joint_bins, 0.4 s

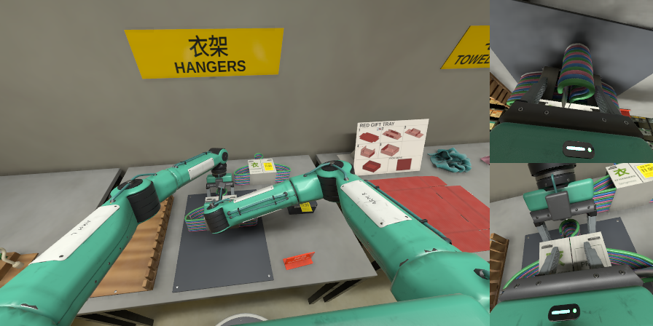R joints 70 10 -109 98 16 -82 108, 592 46 104, 76 0 -65, -1 -100 -1, 50. L joints 67 3 -86 39 90 -98 36, 631 49 60, -50 1 -87, -1 -100 0, 94. Torso joints 755. Base. Camera 140 -9 743, 73 -8 -68, -11 -99 0

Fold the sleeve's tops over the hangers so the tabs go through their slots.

127 128 128 128 127 127 129 116 128 129 128 130 128 128 129 218 128 128 128 128
